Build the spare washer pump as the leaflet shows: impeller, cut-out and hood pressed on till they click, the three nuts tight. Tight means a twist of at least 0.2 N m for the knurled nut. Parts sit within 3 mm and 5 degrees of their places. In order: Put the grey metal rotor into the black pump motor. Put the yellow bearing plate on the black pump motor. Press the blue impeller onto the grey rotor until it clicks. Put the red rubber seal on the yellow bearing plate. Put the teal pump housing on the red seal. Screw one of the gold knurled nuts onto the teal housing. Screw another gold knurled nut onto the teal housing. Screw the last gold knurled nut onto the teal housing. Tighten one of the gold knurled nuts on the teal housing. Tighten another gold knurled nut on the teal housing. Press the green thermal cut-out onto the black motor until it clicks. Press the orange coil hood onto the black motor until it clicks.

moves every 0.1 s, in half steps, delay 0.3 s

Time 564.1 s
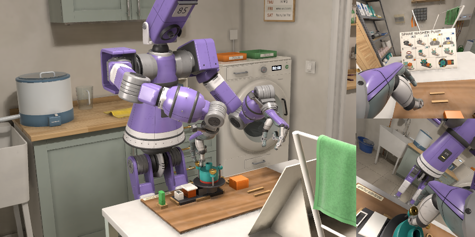C514 R515632631500600500457500590018t515524625i515570625m506544574r490540566e462561622 L583622644467588467429499570023t515480625i515427626m507457574r490460566e570618741

R500502500500504500500t500500499i501495500
R499500502500504500500t500502499i500498499
Rt500506498i500495498m500500499r500500499
R500500500500504500500t501512497i501492497m500500497r500500497
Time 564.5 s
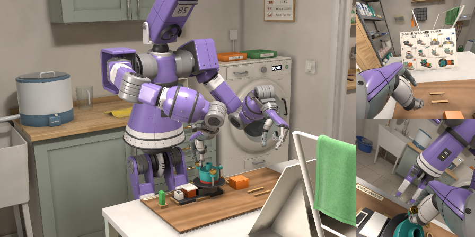C514 R515632631500600500458500591012t515528625i515566626m506544574r490540566e462561622 L583622644467588467429499570023t515480625i515427626m507457574r490460566e570618741

R500500500500508500500t501514497i501490498
R500500500500530500500m500500497r500500497
R500500500500554500500t501512497m500500497r500500497e457498489
R500500500500580500500m500500497
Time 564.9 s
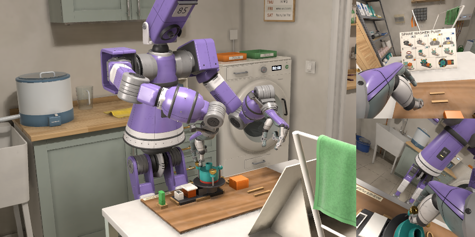C514 R515632631500600500461500592011t515528624i515564625m506544572r490540564e461561622 L583622644467588467429499570023t515480625i515427626m507457574r490460566e570618741

R500500500501598498500t502508498i501494498m500500497r500500497e413494487
R500500500501608498500t502507498i501495498m500500497r500501497
R500500500500608497500t502508498i501494498m500500497e404482496
R500502500498606499500t502509498i501492498m500500497r500501498
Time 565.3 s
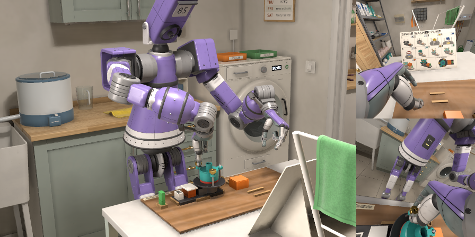C514 R515632631499600499502501600010t514529624i515564625m506544569r490540560e454561620 L583622644466588467429499570023t515480625i515427626m507457574r490460566e570618741

R500500500501606498500t502510498i501491498m500500497r500501499e426462503
R500500500501586498500t502511497i501490497r500501499
R501500498501566498500m500501498r500501499
R501500498498554499500r500501499
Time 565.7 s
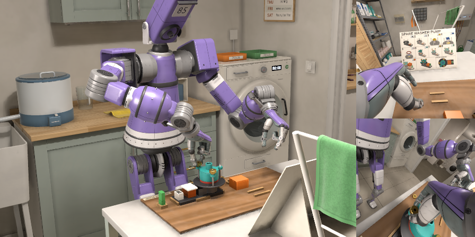C514 R515632631499600499570501571010t515529624i516565625m506544565r490541557e435558619 L583622644466588467429499570023t515480625i515427626m507457574r490460566e569618741

R501500498498552499500t502508499i501493499r500501499e516432505
R500500500500548500500t501506499i500495499m500500501r500501500e521440506
R499500502503542500500t501508498i501493498e500484503
R499500502503540500500t501507498i500494498e473534499
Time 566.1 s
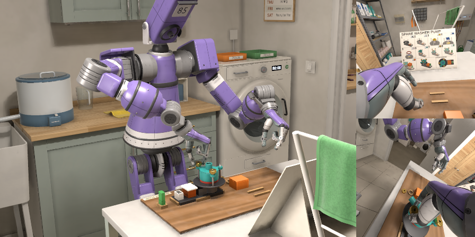C514 R516632631500600499595500531010t515529624i515564625m506545563r490542556e429549620 L583622644467588467429499570023t515480625i515427626m507457574r490460566e570618741

R500502500500542500500t502505499i501496499m500500501r500499501e461564497
R501500498500544500500t503506499i501495499m500499502r500499502e464570500
R501500498500556500500t503507499i501493499r500499501
R498502499500578500500t503509498i501492498m501500500
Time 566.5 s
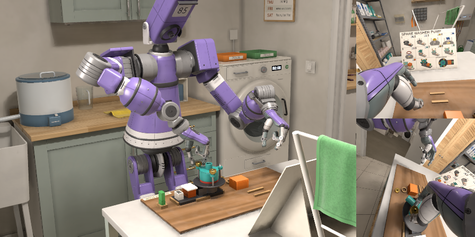C514 R516632632500600500600500505011t514529624i515565625m506545564r490543556e429544620 L583622644467588467429499570023t515480625i515427626m507457574r490460566e570618741

R500500497498596499500t503510497i501490497m500501499r500501499
R500500497498606499500t503511497i501489497m500501498
R501500498500610500500r500501499e582542493
R500500500499608502500r500500499
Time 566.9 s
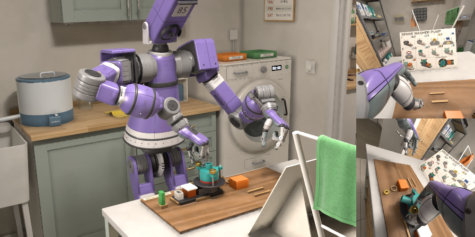C514 R515632631500600501594501465010t515530624i515565625m506544565r490542558e424557620 L583622644467588467429499570023t515480625i515427626m507457574r490460566e570618741

R500500500499610502500t501511497e610526503
R500500500499610502500e607518510
R500500500500608503500e607492513
R497502500500610503500e604464516
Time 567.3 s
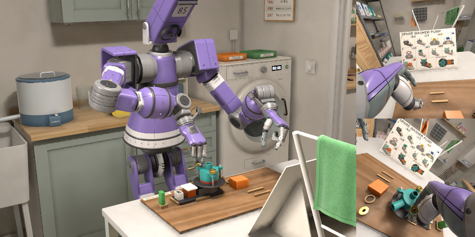C514 R516632631501600500537500407010t516529624i515564625m507545563r490543556e438567619 L583622644467588467429499570023t515480625i515427626m507457574r490460566e570618741

R497500500499604504500e593448517
R497498500499590504500e575450518
R497500500500564503500e549464513
R498500499502532501500t502510498i501492498
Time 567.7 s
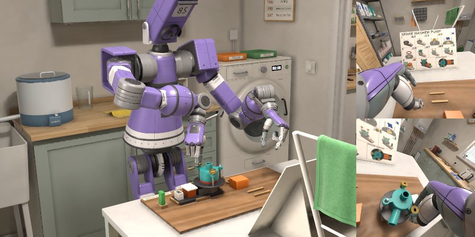C514 R516632631502600500463501407010t515529624i515564625m507545563r490543556e458566621 L583622644467588467429500570023t515480625i515427626m507457574r490460566e570618741

Rt502506499i501496499
Rt502508498i501495498
R499500502t502507498i500496499m500500501r500500501
Rt502506499i500497500m500499502r500499502
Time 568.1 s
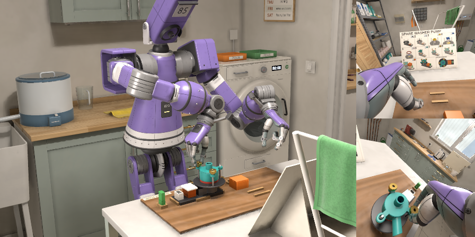C514 R515632631500600500431500427011t515529624i515564625m507545563r490543556e469559624 L583622644467588467429499570023t515480625i515427626m507457574r490460566e570618741

Rm500499503
Rt500503499i500498499m500500501
Rt499500500i500499499m500501499r500501499
Rt499499500i500500499
Rt500499500i500501500
Rt500498500i500502500m500500499r500500499
Rt500497500i500503500
Rt500496500i500503500
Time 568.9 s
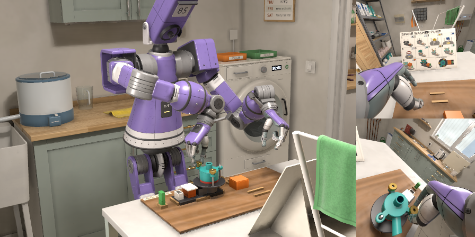C514 R515632631500600500431500427013t515527625i515565625m507545564r490543557e469559624 L583622644467588467429499570023t515480625i515427626m507457574r490460566e570618741

Rm500499504r500499503
Ri500502501m500498507r500498506
Ri500502501m500498507r500497507
Rm500500506r500499506
Ri500501500m500500502r500500504
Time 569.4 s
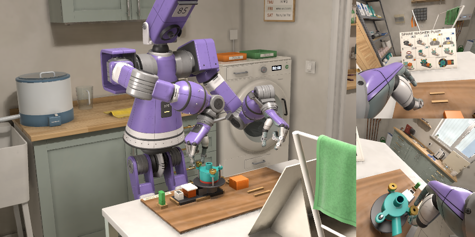C514 R515632631500600500431500427018t515523625i515569625m507545564r490543557e469559624 L583622644467588467429499570023t515480625i515427626m507457574r490460566e570618741

Rm500500502 Le511492509
Rm500500502 Le537470524
Le557450535
L500500500e563440537
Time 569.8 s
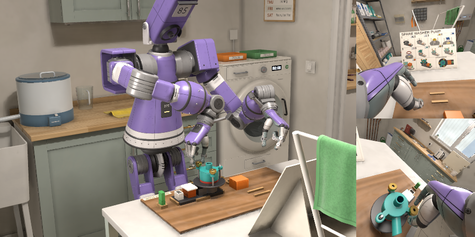C514 R515632631500600500431500427019t515523625i515571626m507543572r490540565e469559624 L583622644467588467429499570023t515480625i515427626m507457574r490460566e570618741

Le561434533
Le555432528
Le548432523
Le543432516
